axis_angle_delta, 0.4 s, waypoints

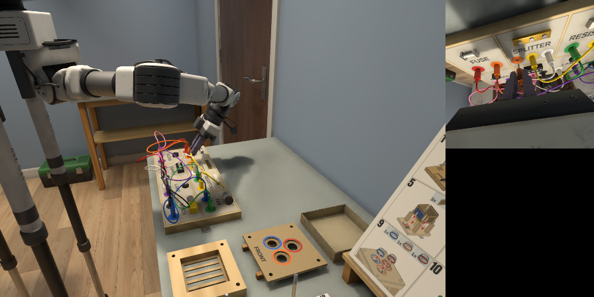R 591 -7 873, -58 0 -81, 0 -100 0, 12. Base. Camera 455 -869 1285, 25 87 -43, 96 -28 -3

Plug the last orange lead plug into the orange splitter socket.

position: -0.1 0.1 -0.2; gripper: 0.0
